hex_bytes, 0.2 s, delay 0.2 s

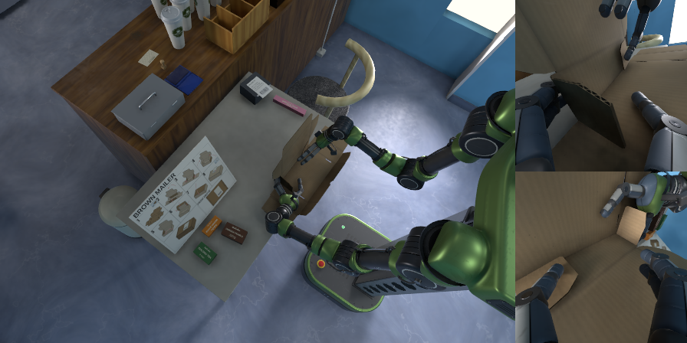R 262 1306 627, -65 67 -37, -32 -68 -66, 111, tips 0 -64 146, 12 63 147, -12 64 147. L 196 1361 535, 5 11 99, 94 32 -8, 88, tips 0 54 145, 12 -51 147, -12 -51 147. Base. Camera 2170, 3 92 39, 100 -4 0

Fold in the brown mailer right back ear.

80080080080080080021880080080080080080080080080080080080080080080052580070982780080C7FC800835800800800800
